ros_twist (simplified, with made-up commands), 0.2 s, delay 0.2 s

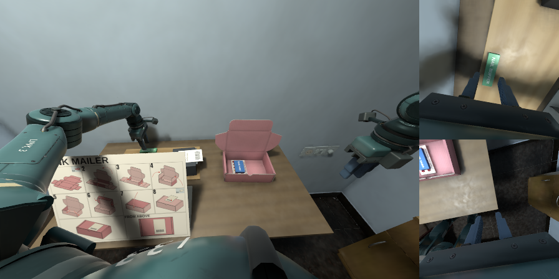R 447 -296 243, 0 1 -100, 35 -94 -1, 29. L 544 507 60, 0 -1 -100, -94 -34 0, 41. Base. Camera 110 23 571, 73 21 -65, 28 -96 0

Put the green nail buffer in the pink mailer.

right_twist: {linear: {x: 0.000, y: 0.000, z: 0.000}, angular: {x: 0.00, y: 0.00, z: 0.00}}
right_gripper: {position: 0.029}
left_twist: {linear: {x: -0.002, y: 0.001, z: -0.064}, angular: {x: 0.00, y: 0.00, z: 0.00}}
left_gripper: {position: 0.040}
cmd_vel: {linear: {x: 0.000, y: 0.000}, angular: {z: 0.00}}
